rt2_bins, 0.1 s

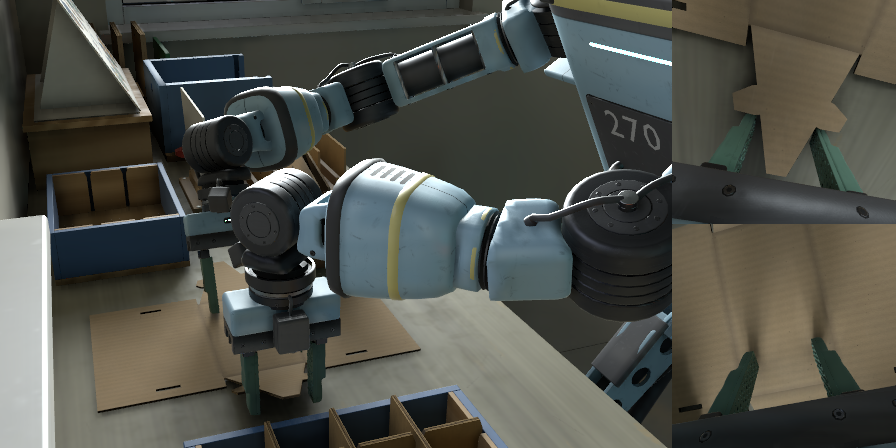R 593 -207 778, 3 41 -91, 100 -7 0, 55. L 609 23 785, 0 2 -100, -100 6 0, 56. Camera 816 655 1268, -36 -85 -40, -92 39 0

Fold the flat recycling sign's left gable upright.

0 128 128 128 128 128 128 125 128 128 128 128 128 128 124
